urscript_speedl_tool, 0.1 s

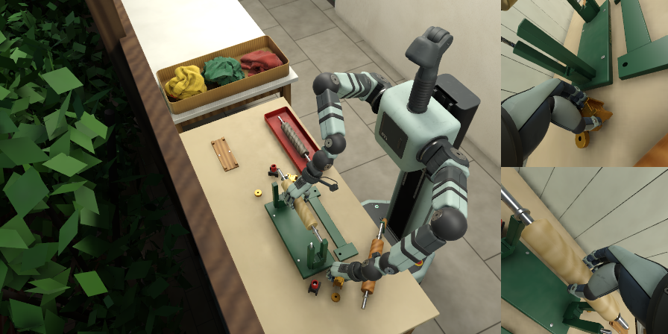R 59 1258 820, 0 100 0, -92 0 -39, 38, tips 13 14 105, 18 64 105, 4 65 105, -11 65 102. L 190 1444 618, -3 100 0, 88 3 -47, 27, tips 13 -14 104, 17 -54 106, 4 -54 106, -11 -53 102. Base. Camera 1487, -7 78 62, 100 9 0

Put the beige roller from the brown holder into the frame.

speedl(in_tool([-0.002, 0.001, 0.060, 0.00, 0.00, 0.00]), a=5) # right
rq_move(182) # right
set_thumb([0.000, 0.000, 0.000]) # right
set_index([0.000, 0.000, 0.000]) # right
set_middle([0.000, 0.000, 0.000]) # right
set_ring([0.000, 0.000, 0.000]) # right
speedl(in_tool([0.000, 0.000, 0.000, 0.00, 0.00, 0.00]), a=5) # left
rq_move(217) # left
set_thumb([0.000, 0.000, 0.000]) # left
set_index([0.000, 0.000, 0.000]) # left
set_middle([0.000, 0.000, 0.000]) # left
set_ring([0.000, 0.000, 0.000]) # left
set_base([0.000, 0.000, 0.00])
